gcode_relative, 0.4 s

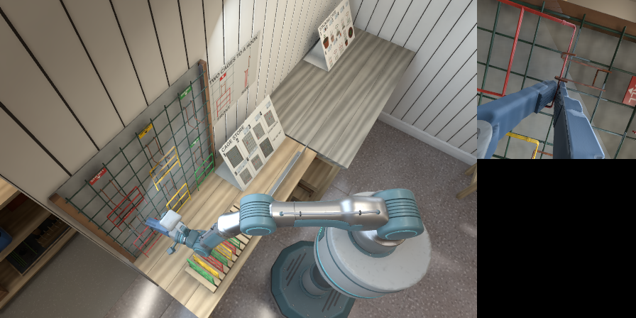R 759 392 245, 97 22 -8, 8 0 100, 2. Base. Camera 254 536 1467, 27 -42 -87, -82 -57 2

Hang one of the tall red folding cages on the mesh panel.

G91 G1 X2.2 Y0.1 Z-1.4 A0.0 B0.0 C0.0 S0.0
